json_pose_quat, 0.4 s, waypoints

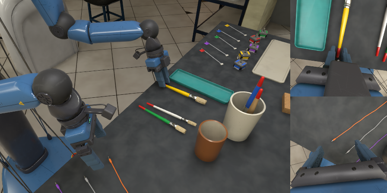R 541 -35 97, 26 11 -96, 57 -82 7, 94. L 534 386 18, 37 -5 -93, -11 -99 1, 22. Camera 814 -255 606, -36 62 -69, 87 50 0
{"right": {"position": [0.541, -0.035, 0.097], "rotation": [0.010, -0.943, -0.302, -0.142], "gripper": 0.094}, "left": {"position": [0.534, 0.386, 0.018], "rotation": [0.014, 0.980, -0.055, 0.188], "gripper": 0.022}}

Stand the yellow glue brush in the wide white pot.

{"right": {"position": [0.541, -0.036, 0.097]}, "left": {"position": [0.535, 0.385, 0.015], "rotation": [0.013, 0.980, -0.056, 0.189], "gripper": 0.000}}
